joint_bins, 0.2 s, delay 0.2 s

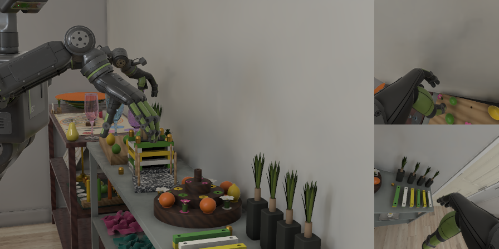R joints 78 86 -52 109 -103 84 -147, 432 -452 319, 0 0 -100, 98 -22 0, 96, tips 15 -12 123, 21 106 124, 4 106 125, -13 107 122, -28 104 102. L joints 85 104 -83 90 59 -54 54, 369 718 232, 20 9 -98, -54 -82 -19, 50, tips 15 -14 124, 24 -79 125, 6 -79 125, -10 -40 66, -21 -39 60. Torso joints 425. Base. Camera 584 -1655 580, -2 98 -19, 100 2 1

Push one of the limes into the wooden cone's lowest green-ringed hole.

128 128 128 128 128 128 128 255 128 128 128 128 128 128 128 128 128 128 128 128 128 128 128 117 116 112 108 126 155 141 133 128 128 128 128 128 128 128 128 128 128 128 128 128 128 128 128 128 128 128
